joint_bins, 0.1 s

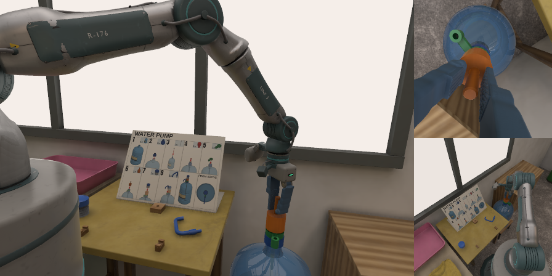R joints 38 66 70 0 42 6, 572 -414 106, 2 -1 -100, 69 72 1, 26. Torso joints 328. Base. Camera -159 -501 465, 90 39 -21, 41 -91 3

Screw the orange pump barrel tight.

129 127 131 129 125 85 73 128 128 128 128
